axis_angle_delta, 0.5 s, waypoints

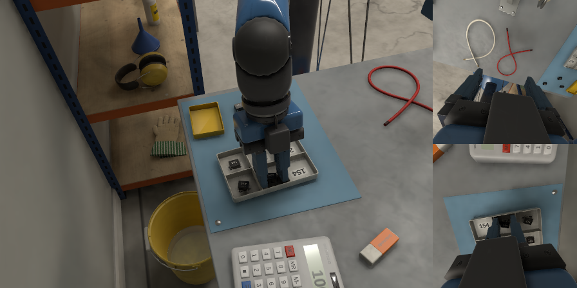R 629 -454 19, 24 -1 -97, -6 -100 0, 25. L 554 -98 197, 0 0 -100, 0 -100 0, 94. Camera 953 -629 528, -63 17 -76, 34 94 -8

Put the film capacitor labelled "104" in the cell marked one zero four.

right position: -0.1 0.1 -0.1; gripper: 1.3
left position: 0.0 0.0 0.0
